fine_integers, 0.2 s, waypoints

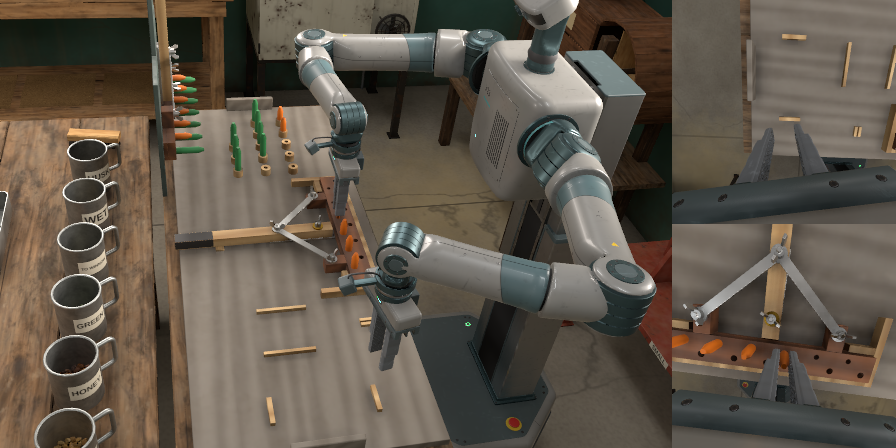R 468 -32 80, 0 0 -100, 0 -100 0, 15. L 518 514 180, 0 -1 -100, 19 -98 1, 34. Base. Camera 861 1321 1204, -21 -74 -64, -97 21 8
46832,-3246,7974,-31408,67,53,1532,51750,51376,18042,31210,2967,0,3412,0,0,0

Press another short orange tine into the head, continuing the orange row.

46826,-3241,6043,-31428,163,-70,31,51717,51368,18043,31216,3026,5,3412,3,-31,-2
